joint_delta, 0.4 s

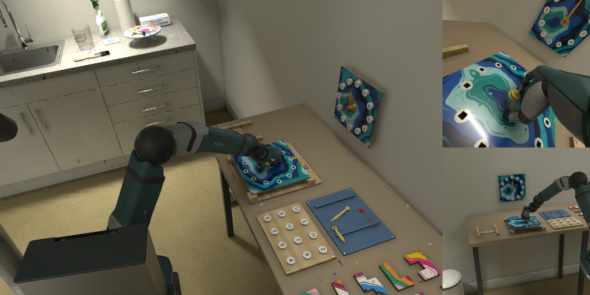R joints 56 23 102 14 22, 435 -510 23, 24 5 -97, 29 -96 3, 18, tips 19 24 105, 17 69 107, 7 43 74. Torso joints 423. Base. Camera -504 -276 872, 79 -5 -61, -13 -99 -9

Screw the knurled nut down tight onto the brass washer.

R494515471532353501t496500502i500501500m500500500 B500500500
